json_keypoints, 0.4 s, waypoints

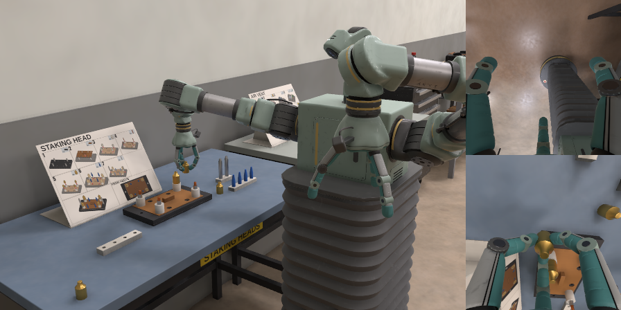R -3 -716 95, 0 0 -100, 40 92 0, 20, tips 0 -18 145, 16 9 145, -15 8 145. L 486 229 366, 0 0 -100, 51 -86 0, 142, tips 0 82 147, 71 -41 147, -71 -41 147. Base. Camera 1261 570 698, -74 -61 -30, -63 78 -2
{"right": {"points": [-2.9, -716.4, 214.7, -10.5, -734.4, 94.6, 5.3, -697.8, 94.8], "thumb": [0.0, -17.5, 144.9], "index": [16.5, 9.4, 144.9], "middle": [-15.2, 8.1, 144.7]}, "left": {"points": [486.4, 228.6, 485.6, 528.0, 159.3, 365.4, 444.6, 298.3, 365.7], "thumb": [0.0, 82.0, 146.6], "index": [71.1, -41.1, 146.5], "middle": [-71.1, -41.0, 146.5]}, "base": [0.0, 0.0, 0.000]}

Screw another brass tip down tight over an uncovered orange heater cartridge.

{"right": {"points": [37.9, -651.9, 236.3, 43.1, -662.5, 116.2, 33.4, -639.0, 116.4], "thumb": [0.0, 2.8, 133.6], "index": [-9.5, -6.6, 125.9], "middle": [10.6, -4.6, 127.8]}, "left": {"points": [486.3, 229.0, 485.5, 528.1, 159.5, 365.5, 444.7, 298.5, 365.5]}}
